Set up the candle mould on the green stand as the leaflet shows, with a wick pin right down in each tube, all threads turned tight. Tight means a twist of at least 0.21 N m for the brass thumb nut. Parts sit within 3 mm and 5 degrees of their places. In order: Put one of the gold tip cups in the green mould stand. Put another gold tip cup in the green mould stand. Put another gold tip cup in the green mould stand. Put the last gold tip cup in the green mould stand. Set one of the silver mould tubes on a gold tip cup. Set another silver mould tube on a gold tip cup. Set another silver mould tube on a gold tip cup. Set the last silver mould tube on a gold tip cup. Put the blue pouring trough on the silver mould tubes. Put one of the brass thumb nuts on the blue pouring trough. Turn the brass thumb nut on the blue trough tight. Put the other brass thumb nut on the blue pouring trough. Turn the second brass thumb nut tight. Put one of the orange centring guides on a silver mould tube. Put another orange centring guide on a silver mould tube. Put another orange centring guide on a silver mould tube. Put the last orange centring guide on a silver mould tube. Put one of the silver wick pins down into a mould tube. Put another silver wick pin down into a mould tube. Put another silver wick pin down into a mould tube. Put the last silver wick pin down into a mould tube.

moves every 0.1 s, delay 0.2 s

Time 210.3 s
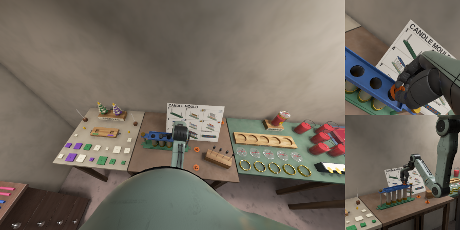C551 R507683356501600500509500600004t520545648i531567650m508568650r487552568e499667251

R500500500
hold
hold
R500502499501500500500
R500505499502500499500
R500506499502500499500
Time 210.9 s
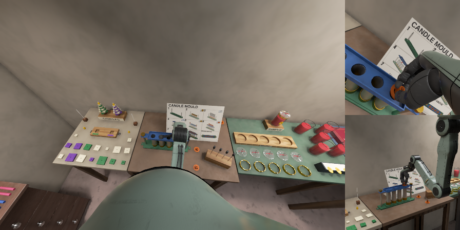C551 R507685356500600500509500600004t520545648i531567650m508568650r487552568e498667249

R500506499
R500505500
R500504500
R500503500
hold
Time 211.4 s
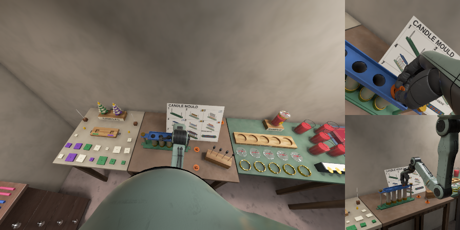C551 R507688356501600502509498600004t520545648i531567650m508568650r487552568e498667246

hold
R500500500t501504499i499498499m500497499
Rt500499500i500499500m500499500
Ri500501500m500501500
Rt500499500
Ri500501500m500501500
Rt500499500i500501500m500502500
Rt500496500i500505500m500505500
